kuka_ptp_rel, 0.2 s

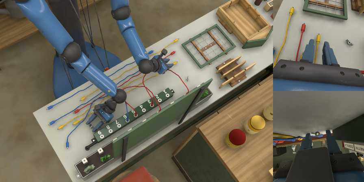R joints -22 28 41 -53 -89 -64, 551 -220 18, 10 -82 -57, 99 13 0, 41. L joints -9 9 79 -49 -96 -82, 485 319 57, 0 76 -64, 100 0 0, 26. Torso joints 757. Base. Camera 997 -347 1620, -28 25 -93, 56 83 6

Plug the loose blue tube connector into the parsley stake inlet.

R: GRIP(37.7)
